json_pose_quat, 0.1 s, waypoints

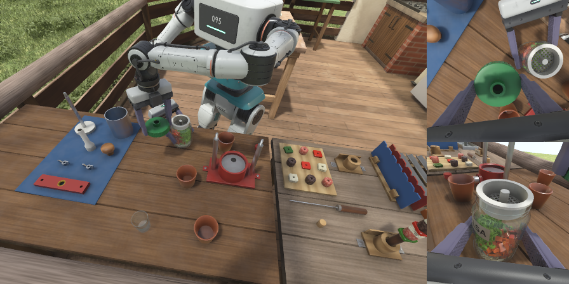R 407 79 47, 0 91 -42, 100 0 0, 88. L 517 79 169, 1 0 -100, -99 14 -1, 85. Base. Camera 764 568 670, -51 -44 -74, -70 71 6
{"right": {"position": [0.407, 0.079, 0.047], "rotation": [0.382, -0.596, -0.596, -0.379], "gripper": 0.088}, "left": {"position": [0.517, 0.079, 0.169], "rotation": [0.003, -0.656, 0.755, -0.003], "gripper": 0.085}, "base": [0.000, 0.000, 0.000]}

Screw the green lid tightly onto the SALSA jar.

{"right": {"position": [0.407, 0.080, 0.047], "rotation": [0.381, -0.598, -0.595, -0.379], "gripper": 0.074}, "left": {"position": [0.486, 0.083, 0.169], "rotation": [-0.001, -0.670, 0.743, 0.001], "gripper": 0.071}}
